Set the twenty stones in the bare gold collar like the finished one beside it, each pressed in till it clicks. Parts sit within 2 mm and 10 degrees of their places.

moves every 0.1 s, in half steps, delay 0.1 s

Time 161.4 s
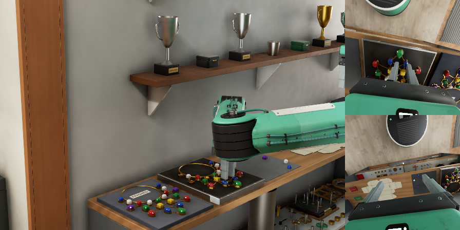C515 R642588670500600500428500431110e714548726 L542653629500600501429501430022e532590535

L574498559e500504577
L581498565e503506585
L582498564
L581498562
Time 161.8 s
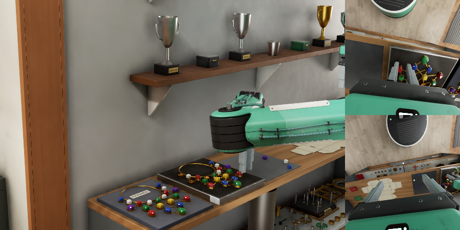C515 R642588670500600500428500431110e714547726 L558653642500600500429500430022e532590550

L581498562
L579498563
L581498565
L579498563501502502500e530506587
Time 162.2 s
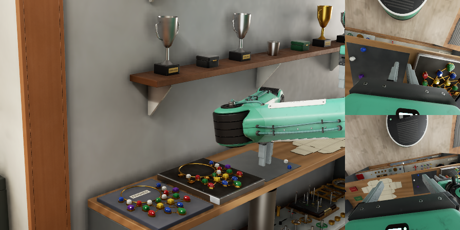C515 R642588670500600500428500431110e714547726 L576653656500600500429500430022e536593570

L578500562e536504588
L576504558500500500500e538506581
L568508551
L553508541
